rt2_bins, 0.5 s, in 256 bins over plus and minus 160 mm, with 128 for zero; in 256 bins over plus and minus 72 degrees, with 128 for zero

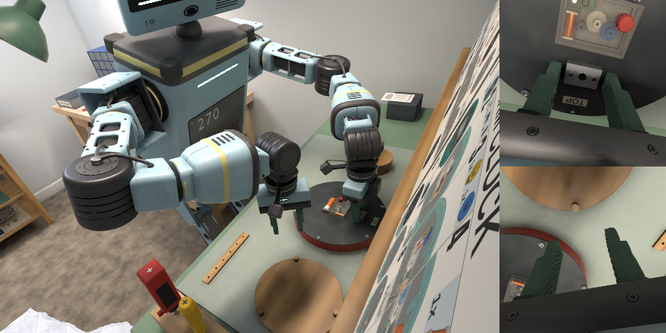R 436 -194 130, 0 -1 -100, -80 -60 0, 46. L 541 -10 62, 1 0 -100, 2 100 0, 45. Base. Camera 722 -583 651, -56 60 -57, 80 58 -18

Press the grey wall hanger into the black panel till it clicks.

0 128 128 127 128 128 128 69 106 146 161 129 132 176 151 128 128 128
